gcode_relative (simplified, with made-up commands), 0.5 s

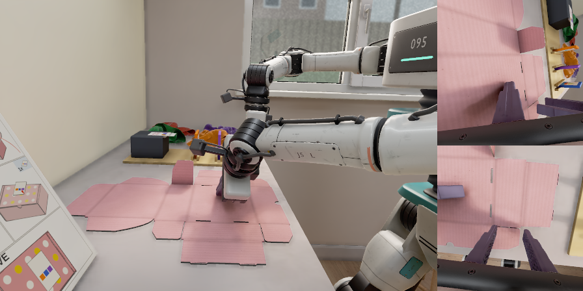R 469 -145 35, 5 6 -100, -11 -99 -7, 56. L 551 -28 17, 14 -76 -63, -1 -64 77, 0. Camera 584 652 277, -3 -98 -21, -100 3 3

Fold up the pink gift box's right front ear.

T1 G91 G1 X-17.4 Y8.8 Z-18.0 A-0.1 B0.5 C0.0 S55.7
